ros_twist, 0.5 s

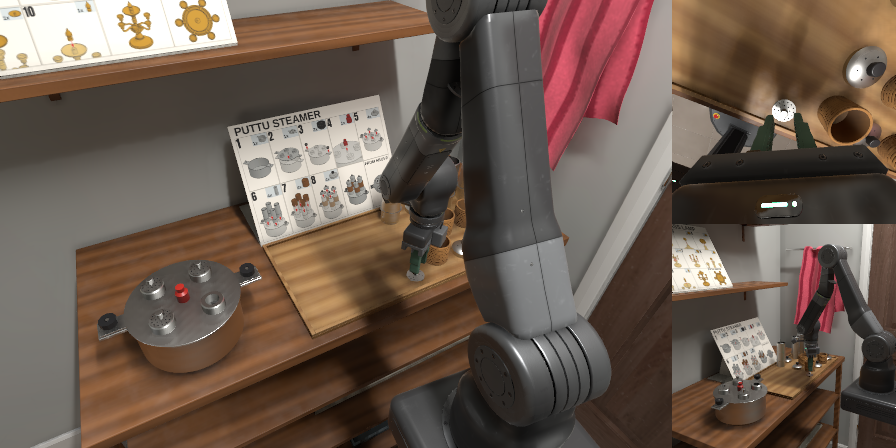R 431 -74 57, 0 0 -100, 60 -80 0, 28. Base. Camera -124 322 703, 73 -27 -63, -35 -94 -1

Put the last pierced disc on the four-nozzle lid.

twist: {linear: {x: 0.003, y: 0.003, z: -0.026}, angular: {x: 0.00, y: 0.00, z: 0.00}}
gripper: {position: 0.028}
cmd_vel: {linear: {x: 0.000, y: 0.000}, angular: {z: 0.000}}
